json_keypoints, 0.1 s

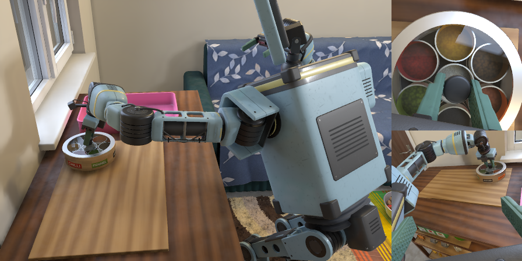R 365 -60 1196, 1 95 -30, 100 -3 -6, 110. L 578 573 912, 23 24 -94, 74 -67 2, 31. Base. Camera -639 995 1625, 70 -53 -48, -60 -80 1
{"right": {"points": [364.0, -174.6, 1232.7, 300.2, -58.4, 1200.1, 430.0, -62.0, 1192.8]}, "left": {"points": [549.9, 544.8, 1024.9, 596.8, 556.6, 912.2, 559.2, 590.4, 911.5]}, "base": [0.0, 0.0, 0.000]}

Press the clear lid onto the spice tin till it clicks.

{"right": {"points": [364.1, -174.9, 1232.5, 300.3, -58.7, 1199.9, 430.1, -62.3, 1192.6]}, "left": {"points": [549.9, 543.9, 1025.1, 603.0, 550.1, 912.5, 552.6, 595.2, 911.6]}}
